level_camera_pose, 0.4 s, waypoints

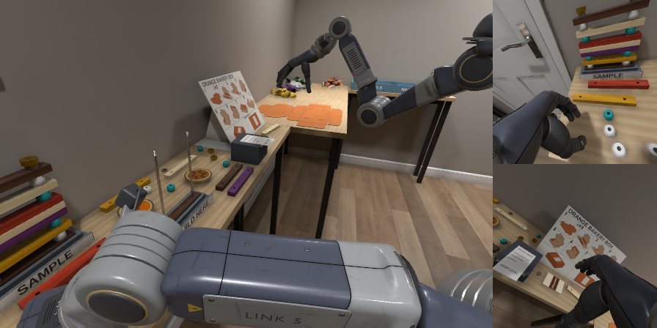R 182 159 979, -8 99 7, -91 -10 40, 96, tips 15 -12 123, 21 106 124, 4 106 125, -13 107 122, -28 104 102. L -210 357 210, -6 94 34, 98 0 18, 33, tips 15 -22 124, 23 -71 126, 6 -71 125, -10 -40 66, -22 -39 60. Base. Camera 412, 1 44 90, 100 -2 0
R545540495492599507409490540096t500500500i500500500m500500500r500500500l500500500 L447589303494594534598500518033t500500500i500500500m500500500r500500500l500500500 B500500500

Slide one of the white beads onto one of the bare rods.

L451589311479594527579500561034t500501500r500500499l500500499
